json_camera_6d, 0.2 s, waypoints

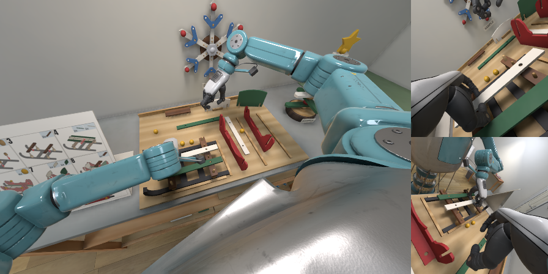R 32 -124 561, 0 62 79, -82 45 -36, 21, tips 17 22 107, 17 72 108, 6 43 74. L -108 82 521, 2 59 81, 31 76 -57, 9, tips 18 -30 107, 19 -63 108, 6 -44 63. Base. Head -35 52. Camera 531, 0 -62 -79
{"right": {"position": [0.032, -0.124, 0.561], "rotation": [0.573, 0.647, -0.503, -0.820, 0.450, -0.355], "gripper": 0.021, "thumb": [0.017, 0.022, 0.107], "index": [0.017, 0.072, 0.108], "middle": [0.006, 0.043, 0.074]}, "left": {"position": [-0.108, 0.082, 0.521], "rotation": [0.950, -0.265, 0.166, 0.312, 0.762, -0.568], "gripper": 0.009, "thumb": [0.018, -0.030, 0.107], "index": [0.019, -0.063, 0.108], "middle": [0.006, -0.044, 0.063]}, "base": [0.000, 0.000, 0.000], "head": [-0.607, 0.907]}

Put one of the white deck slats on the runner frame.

{"right": {"position": [0.032, -0.124, 0.560], "rotation": [0.573, 0.647, -0.503, -0.820, 0.450, -0.355], "gripper": 0.021, "thumb": [0.017, 0.022, 0.107], "index": [0.017, 0.072, 0.108], "middle": [0.006, 0.043, 0.074]}, "left": {"position": [-0.108, 0.081, 0.520], "rotation": [0.950, -0.264, 0.166, 0.311, 0.762, -0.568], "gripper": 0.011, "thumb": [0.018, -0.028, 0.107], "index": [0.019, -0.064, 0.108], "middle": [0.006, -0.045, 0.063]}, "base": [0.000, 0.000, 0.000], "head": [-0.607, 0.907]}
